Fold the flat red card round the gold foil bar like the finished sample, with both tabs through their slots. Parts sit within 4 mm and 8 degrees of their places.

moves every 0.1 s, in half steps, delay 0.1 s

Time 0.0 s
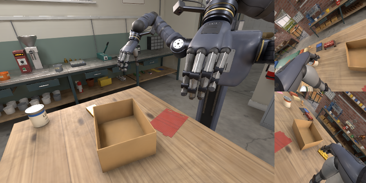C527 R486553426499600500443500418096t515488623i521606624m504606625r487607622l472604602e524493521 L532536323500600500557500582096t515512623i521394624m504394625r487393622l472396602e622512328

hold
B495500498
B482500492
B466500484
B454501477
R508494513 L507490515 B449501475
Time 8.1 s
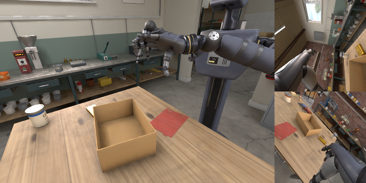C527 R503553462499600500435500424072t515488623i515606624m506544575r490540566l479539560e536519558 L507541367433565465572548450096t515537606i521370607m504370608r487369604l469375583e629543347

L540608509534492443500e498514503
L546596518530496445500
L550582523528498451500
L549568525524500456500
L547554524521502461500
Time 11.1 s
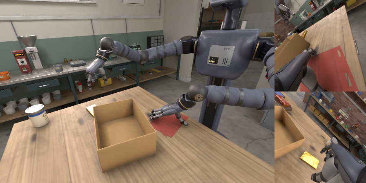C527 R437574406502600500426501433052t515501624i515592626m506544575r490540566l479539560e503552480 L532614379499600500592501462096t515537605i521370606m504368606r487369604l469375583e632568353

R458542470499504504500 L503516500i500500501
R471548479 Lm500503504
R481566492 Lt500499502m500504504
R491584499
R496592499 Lm500505503
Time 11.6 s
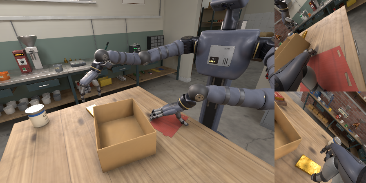C527 R431591401500600500425500434052t515501624i515592626m506544575r490540566l479539560e505555472 L532614379498600500593502462096t515537606i521370607m504368607r487369604l469375583e632568353

R497586498 Lt501498501
R497554498 Lm500505503
Lm500506504
Lm500506504
Lt501498503
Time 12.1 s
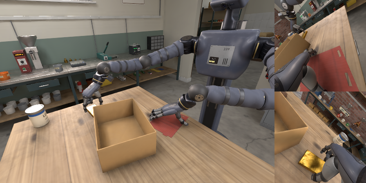C527 R431602401500600500425500434052t515501624i515592626m506544575r490540566l479539560e506560472 L532614379498600500592502462096t515537605i521370607m504368607r487369604l469375583e632568353

Lt501497503i500501499
R498502499
Lm501507505
R497504498 Li500499500
Lt500497503
Lm500508505
hold
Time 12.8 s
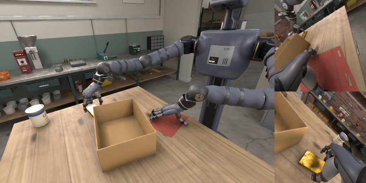C527 R431603401500600500425500434052t515501624i515592626m506544575r490540566l479539560e506560472 L532614379498600500592502462096t515537605i521370607m504368608r487369604l469375583e632568353

hold
R500514500t500503500i500497499 L503510500t501497504m500509505
R500528500501502498500 L503504500
R500532500t500504500i500499500 L501504498t501497503
R501526498t500501500i500499500 Lt500497502m501508504
R503514500
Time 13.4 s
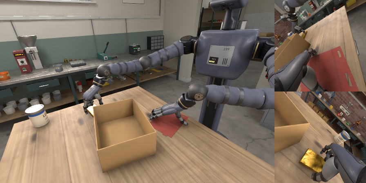C527 R431608401500600501424501435047t515505624i515590625m506544575r490540566l479539560e507562471 L532614379499600500592501462096t516536608i521370607m504370609r487369604l469375583e632568353

Lt500498501
R500502500 Lm500507502
Lt500499500m500506502
Rt500505500i500494500 L503506500500498497500
R498498499 L501506498500490497500e500494497
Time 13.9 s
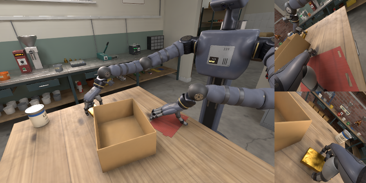C527 R431609401500600501424501435047t515505624i516588625m506544575r490540566l479539560e507563472 L532614379499600500592501462096t515535607i521370607m504372609r487369604l469375583e632568353

R498496499t500505500i500494500 L502506497500482497500t499500500m500504502
R501496498t500505500i500494500 L504506495500474497500m499503502
Ri500494500 L505506496501468496500t500501500m499502502
Rt500499500 L516506492501464496500m498501502
Rt500503500m500500499l500500499 L527506487500464497500t501501500
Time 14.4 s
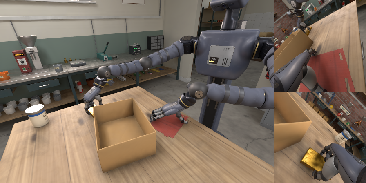C527 R431608401500600501424501435037t515510624i515580625m506544575r490540566l479539560e507563471 L532614378499600500598501482096t514536607i521370607m506371609r487369604l469375583e634568351

Rt500509500i500493500m500500497r500500497l500501498 L536506484500464497500
Rt500514499i500490499l501500497 L542506483500464497500t501500499
Rm500500497r500500497l501501497 L546506481500464497500m498503501
Rt501513499i501488499m500500497r500500497 L548506481501464496500
Rm500500497r500500497l501501498 L548506481502464497500
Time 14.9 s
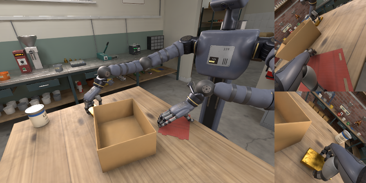C527 R431608401500600501424501435035t515512624i515579625m506544571r490540563l479540557e507563471 L542614374499600499599501514096t516536606i521370607m504370608r487369604l469375583e643571349

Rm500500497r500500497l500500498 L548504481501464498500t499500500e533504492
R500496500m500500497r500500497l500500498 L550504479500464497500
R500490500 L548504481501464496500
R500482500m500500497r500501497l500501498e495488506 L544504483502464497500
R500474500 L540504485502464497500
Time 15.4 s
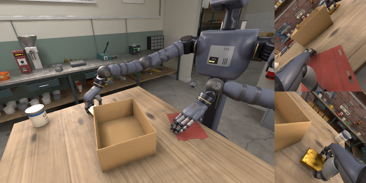C527 R431607401500600501424501435035t515512624i515578626m506544567r490540559l479540554e507561472 L555614370499600500589501545096t515536606i521370607m504369608r487369604l469375583e652573347

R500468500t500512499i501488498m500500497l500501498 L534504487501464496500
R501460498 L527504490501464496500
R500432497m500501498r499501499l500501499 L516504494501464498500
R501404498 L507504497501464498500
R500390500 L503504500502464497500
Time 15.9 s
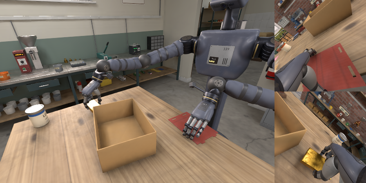C527 R431597401500600501424501435035t515512624i515578625m506544563r490541557l478541552e505557473 L561614367499600499573501569096t515536606i521370607m504369608r487369604l469375583e652576349

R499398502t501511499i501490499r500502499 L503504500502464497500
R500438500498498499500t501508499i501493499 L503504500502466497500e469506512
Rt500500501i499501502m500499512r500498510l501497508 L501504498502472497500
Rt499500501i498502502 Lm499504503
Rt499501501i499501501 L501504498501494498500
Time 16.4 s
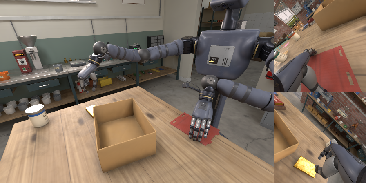C527 R431577401500600500425500434013t516526624i516565625m506543569r490541561l479540555e504549471 L561614367499600499548501587096t515536606i521370607m504370608r487369604l469375583e645578352

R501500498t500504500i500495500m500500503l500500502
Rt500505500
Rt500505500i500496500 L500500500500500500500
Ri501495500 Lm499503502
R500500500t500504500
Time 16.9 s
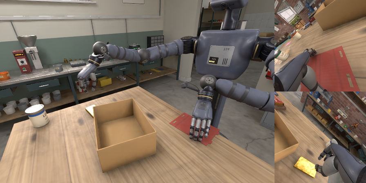C527 R431577401501600500425500434006t515531624i515561625m506543575r490540566l478539559e504549471 L561614367499600498548502588096t515536606i521370607m504371609r487369604l469375583e644578352

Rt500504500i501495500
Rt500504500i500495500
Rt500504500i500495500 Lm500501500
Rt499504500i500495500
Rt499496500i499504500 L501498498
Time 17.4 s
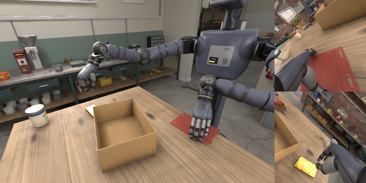C527 R431577401501600500425500434000t515537624i516553626m506543575r490540566l478539559e504549471 L561614367499600498548502588096t515536606i521370607m504371609r487369604l469375583e644578352

R500506500t500486500i499517500 L501490498m500500501
R500512500t500478500i498525500 L496480505500504500500m500499500
R500514500t500474500i499529500 L477482525501516498500m500498499
R500516500t500476500i500525500 L460490545503528500500
R500518500 L450496555503534500500
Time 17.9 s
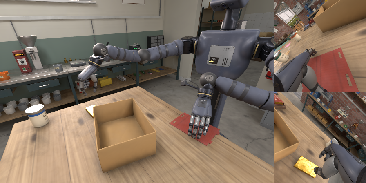C527 R431579401500600500425500434034t515513625i515581626m506543575r490540566l478539559e504550471 L558611371500600499555501584096t515536606i521370607m504370609r487369604l469375583e640577353

R500520500i500507499 L453500552501532498500
R500520500 L469506537501518498500
R500520500t500499500 L488512521e488500506
R501520498 L497516510
R501522498 L500514507
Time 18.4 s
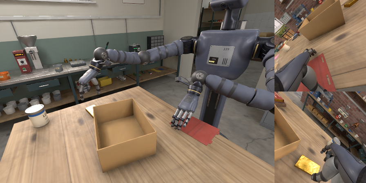C527 R431585401501600500425500434052t515501625i515592625m506543575r490540566l478539559e505553472 L549612381501600501569499573096t515536606i521370607m504370608r487369604l469375583e634577356

R500522500 L503510510
R500522500 L506502512
R500524500 L507502515
R500524500 L508500516
R498520499 L508500516m501502501
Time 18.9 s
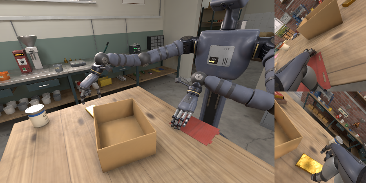C527 R431591401501600500425500434052t515501625i515592625m506543575r490540566l478539559e505556472 L550614384500600500569500573096t515536606i521370607m503368607r487369604l469375583e634578357

R500520497 L508500516m501503501
R501520498502498501500 L507500515
R500520500 L505498511
R500518500 L502488504m500502501
R500516500 L501476496m500500501
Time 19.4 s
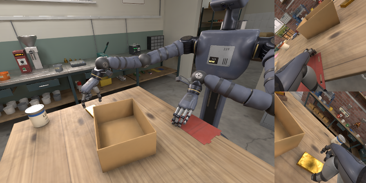C527 R431597401500600500425500433052t515501625i515592625m506543575r490540566l478539559e506558471 L552613387500600500569499573096t515536606i521370607m504370608r487369604l469375583e634579358

R500514500 L507466487m500499500
R500514500 L513464482
R500512500 L518466478
R500508500 L520472480e517482480
R500504500 L511484488
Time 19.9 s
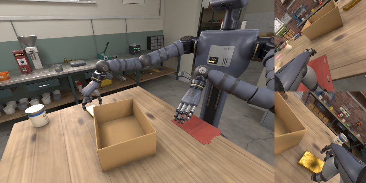C527 R431601401500600500425500433052t515501625i515592625m506543575r490540566l478539559e506559471 L555605383500600501569499573096t515536606i521370607m504370608r487369604l469375583e636575354

hold
hold
hold
hold
R502498501
R503496502
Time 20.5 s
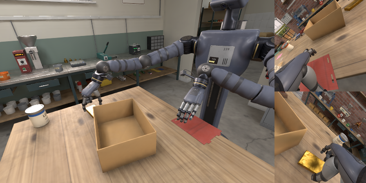C527 R431601401500600500425500433052t515501625i515592625m506543575r490540566l478539559e506559471 L556603382500600501569499573096t515536606i521370607m504370608r487369604l469375583e636574354

hold
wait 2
Li500501501
Lt501498503i499504504m499509504r500503502
Lt502492509i497511510m499543506r500524509l501510510
Lt501484513i495518514m501574488r500570500l505544523
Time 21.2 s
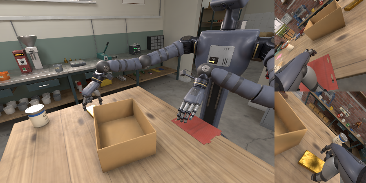C527 R431600401500600500425500433052t515501625i515592625m506543575r490540566l478539559e506559472 L556604382500600501569499573096t516533610i520374611m503385614r487376608l469377586e636574354

Lt498480513i495520513m502569469r502581473l508577504
Lt501484509m502541464r503559456l508572468
Lm501514478l505540456
Lt500496501l502509471
Lm500501495l501500494
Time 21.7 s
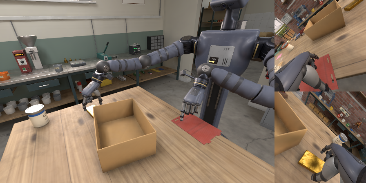C527 R431600401500600500425500433052t515501625i515592625m506543575r490540566l478539559e506559472 L556604382500600501569499573073t517512623i515394623m506455578r490460571l478461563e636574354

Lr500500498l501500498
R500500500 Lr500500498l500500498
Lr500500498l500500498
Lr500500498l500500499
Lr500500498
R500506500i500498500 L513498485503504510500t500489502i500511502
R500516500t500505501i500493501m500500499r500500499l501500499 L537498455507512525500
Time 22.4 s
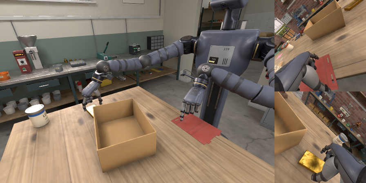C527 R431601401500600500425500433052t515501625i515592625m506543575r490540566l478539559e506559472 L556603382500600501569500572071t515512623i515395624m506456574r490460567l479461560e639575352

R503524500t500502500i500497500m500500499r501500500l501500500 L560498430510516537500t500491501i500509501
R505526496499500502500t500502500i500497500 L576496414513520547500e709496470
R501528498t500507500i500493500m500500498r500500498l500500499 L580494410514522552500t500495501i500505501m500500499r500500499l500500499e724480493
R499526502t500499500i500499500m500500501r499500500l500500501 L579496411514522552500t500498500i500502500m500501500e709478525
R499516502t500504500i500494500m500500499r499500499l500500499 L570498420513520547500t500494500i500506500m500501499e664470536
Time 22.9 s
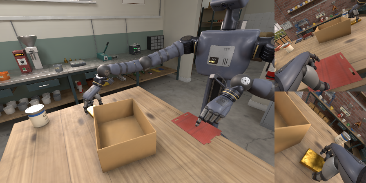C527 R431608401500600500426500433042t515507625i515584626m506543573r490540565l479539559e507562471 L572602362463592515576521561052t515499625i515408626m506456574r490460566l479461559e691573349

R500508500t500500499i500497500m500500501r500500501l500500501 L557498430511518540500t500490500i500510500m500500497r500500497l500499498e613456527
Ri500496500m500500501 L538496451506512529500t500501500i500498500m500500501r500499500l500500501
Rt500503500i500501500 L516498477m500500501
R500500500t500505500i500501500 L502498497502500504500m500500502
hold
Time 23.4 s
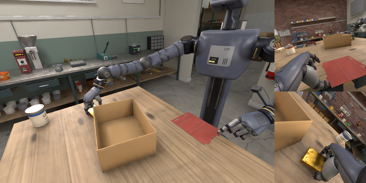C527 R431609401500600500425500433039t515509624i515582626m506543574r490540566l479539560e507563471 L582601349444579525576537554049t515497625i515409626m506457574r490459566l478461560e707566353

Rt500499500
Rt500504500i500494500m500500499l500500499
Rt501510499i501488499m500500497r500500497l501500498
Rt501515498i501485498l501500497 L500500500
Rm500500497r500500497
Rt501516498i502485498m500500497r500500497l501500497
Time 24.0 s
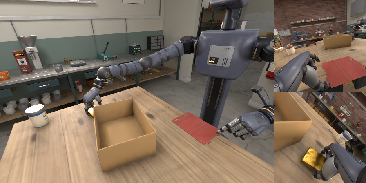C527 R431609401500600500425500433034t515513624i515579625m506543571r490540563l479539557e507563471 L582601350443578525575537555051t515498625i515408626m506456574r490459566l478461560e707566353

Rm500500497r500500497
Rm500500497r500500497l500500498
Ri501485498m500500497r500500497l500500498
hold
Rm500500497r500501498l500501498
R502494501
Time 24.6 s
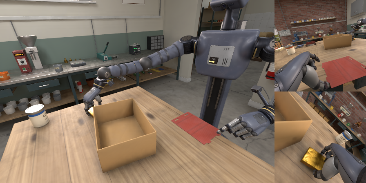C527 R431609401500600500425500433033t515513624i515579625m506543566r490540558l479539553e507563471 L582601350443578525575537555051t515498625i515408626m506456574r490459566l478461560e707566353

R502484501
R500474500m500501498r499501499l500501499
R500466500
R500464500
R500468500m500501499r500501499l500501499
